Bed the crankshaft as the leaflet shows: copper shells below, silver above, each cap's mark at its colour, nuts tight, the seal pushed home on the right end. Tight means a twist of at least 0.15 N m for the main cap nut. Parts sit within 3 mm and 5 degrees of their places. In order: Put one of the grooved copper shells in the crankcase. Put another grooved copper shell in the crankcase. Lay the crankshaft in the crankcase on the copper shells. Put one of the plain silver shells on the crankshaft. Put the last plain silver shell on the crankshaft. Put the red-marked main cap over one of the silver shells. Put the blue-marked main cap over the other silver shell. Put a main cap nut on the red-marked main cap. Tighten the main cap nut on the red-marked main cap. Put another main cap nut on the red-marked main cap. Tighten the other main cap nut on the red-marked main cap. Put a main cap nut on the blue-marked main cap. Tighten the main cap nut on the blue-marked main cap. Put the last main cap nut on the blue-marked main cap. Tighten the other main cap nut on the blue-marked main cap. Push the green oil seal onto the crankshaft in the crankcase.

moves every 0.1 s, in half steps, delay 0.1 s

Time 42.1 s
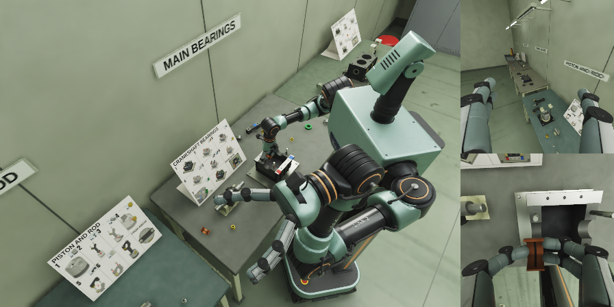C549 R534784478502600503565496576017t500480630i512514631m488514631e604727513 L497609298410517460461506592126t500575645i512426647m488426647e540677311

R504570504517502486500t500510493i500496499m500495498
R504570502
R504560502
R504540504
R504522504
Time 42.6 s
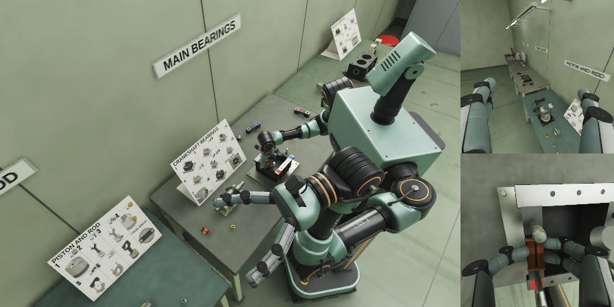C549 R534801479510599512565485575018t500480630i512515631m488515631e606739493 L497609297410517460461506592126t500575645i512426647m488426647e540677311

R502512502
R502508500
R500504498
hold
hold
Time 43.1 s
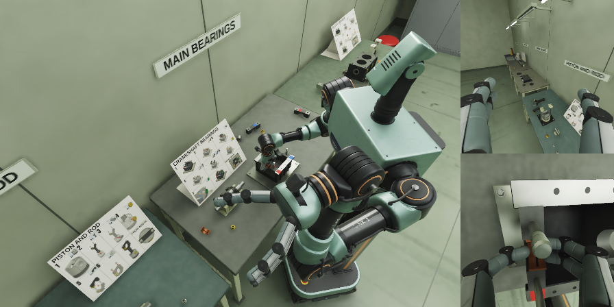C549 R534804479509599512565485575018t500481629i512515632m488515631e606740491 L497609297410517460461506592126t500575645i512426647m488426647e540677311

Ri500494497
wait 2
Rt500504498i500497499m500497499
Rt500501500i500499500m500499500
Rt500498500i500502500m500502500
Rt500497500i500503500m500503500
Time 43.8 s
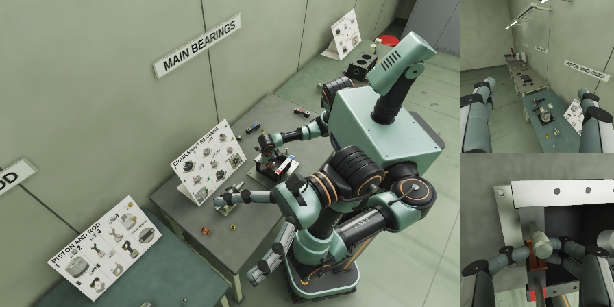C549 R534804479509599512565485575018t500480629i512516632m488516632e606740491 L497609297410517460461506592126t500575645i512426647m488426647e540677311

Rt500496500i500504500m500504500
Rt500494500i500508500m500508500
Rt500497500i500506499m500506499
hold
hold
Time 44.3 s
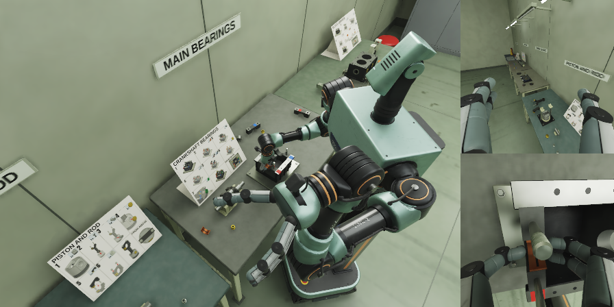C549 R534805479509599512565485575031t500475629i512523632m488523631e606740491 L497609297410517460461506592126t500575645i512426647m488426647e540677311

hold
R502490500
R502476500502498500500
R502456500500498500500
R502438500498500500500
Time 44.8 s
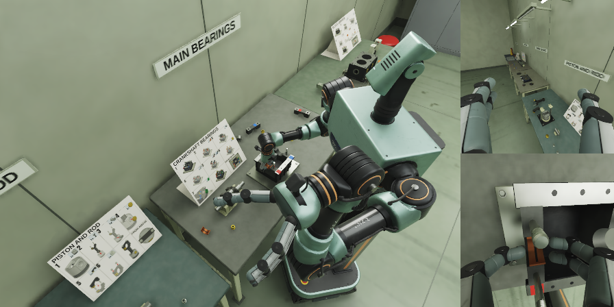C549 R534801479509599512564485575032t500475629i512524631m488524631e606740492 L497609297410517460461506592126t500575645i512426647m488426647e540677311

R502428500494500505500
R500424502487500511500
R502428504483500512500
R504444502487500509500
R504464500490500505500
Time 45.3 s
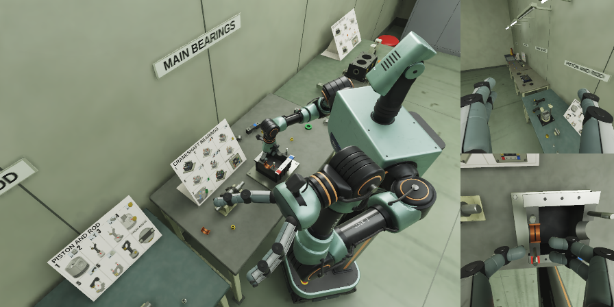C549 R534782479502600504565496576032t500475629i512524631m488524631e604728512 L497609298410517460461506592126t500575645i512426647m488426647e540677311

hold
L502500496
R502498498
hold
R502510500
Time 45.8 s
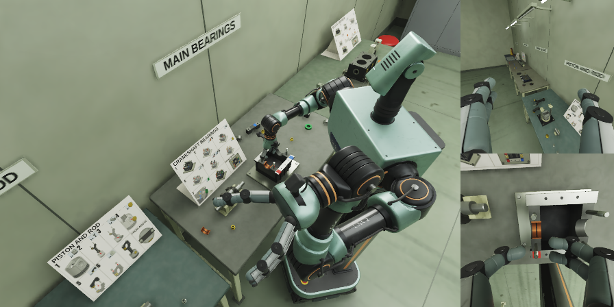C549 R534779479501600500565499576032t500475629i512524631m488524631e602721520 L496609297410517460461506592126t500575645i512426647m488426647e540677311

R500532500500502502500
R500558500
R502582498500502500500
R502582498
R502564498
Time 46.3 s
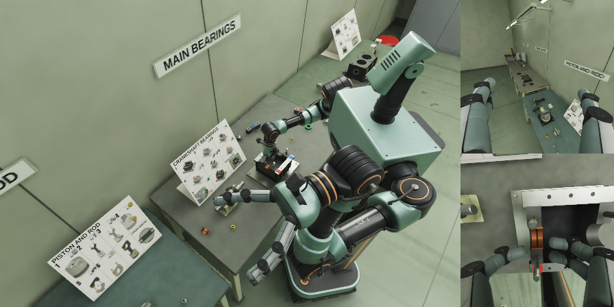C549 R534794479501600500566500575032t500475629i512524631m488524631e607729510 L497609298410517460461506592126t500575645i512426647m488426647e540677311

R502542500
R502530502
R502522502
R502514500
R504508500
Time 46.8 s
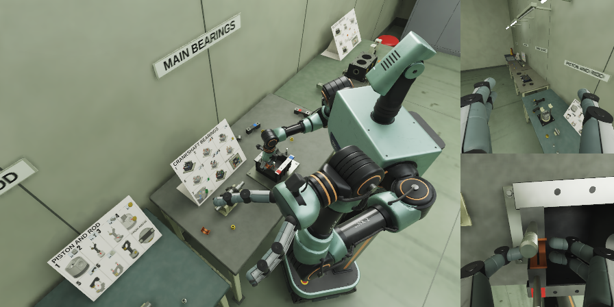C549 R534804479500600500566500575032t500475629i512524631m488524631e609734501 L497609298410517460461506592126t500575645i512426647m488426647e540677311

R502502500
R502500500
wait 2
R500498498
hold
R498498496
